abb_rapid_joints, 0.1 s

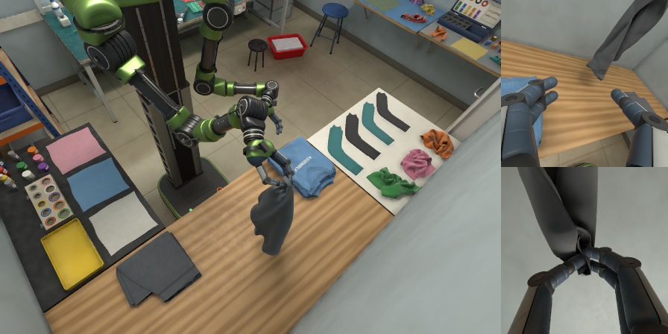R joints -23 42 100 -56 -85 -72, 780 -62 1479, 92 10 -38, -11 99 0, 0, tips 0 -8 143, 12 9 145, -12 9 146. L joints 48 -19 112 88 -110 30, 432 263 1138, 85 -39 -34, -29 -90 32, 79, tips 0 49 145, 12 -47 146, -12 -47 146. Torso joints 837. Base. Camera 982 -423 2160, -37 39 -84, 65 76 7
T_ROB_R: MoveAbsJ [-23.2,41.6,99.6,-55.6,-85.4,-72.0], vmax, fine, tool0;
T_ROB_R: g_MoveTo 0.0;
T_ROB_R: Set_thumb [0.0,-8.0,143.0];
T_ROB_R: Set_index [11.5,9.1,144.6];
T_ROB_R: Set_middle [-11.5,9.2,145.7];
T_ROB_L: MoveAbsJ [47.6,-18.5,111.9,87.9,-109.7,30.2], vmax, fine, tool0;
T_ROB_L: g_MoveTo 78.7;
T_ROB_L: Set_thumb [0.0,48.6,145.4];
T_ROB_L: Set_index [11.5,-47.2,146.3];
T_ROB_L: Set_middle [-11.5,-47.2,146.0];
Set_torso [837.0];
Set_base [0.0,0.0,0.0];

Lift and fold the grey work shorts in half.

T_ROB_R: MoveAbsJ [-23.3,41.5,100.0,-55.7,-85.5,-72.0], vmax, fine, tool0;
T_ROB_R: Set_thumb [0.0,10.0,133.6];
T_ROB_R: Set_index [11.5,-5.1,138.3];
T_ROB_R: Set_middle [-11.5,-6.6,138.4];
T_ROB_L: MoveAbsJ [47.8,-18.7,112.0,87.9,-109.9,30.1], vmax, fine, tool0;
T_ROB_L: g_MoveTo 79.3;
T_ROB_L: Set_thumb [0.0,48.1,145.4];
T_ROB_L: Set_index [11.5,-47.6,146.3];
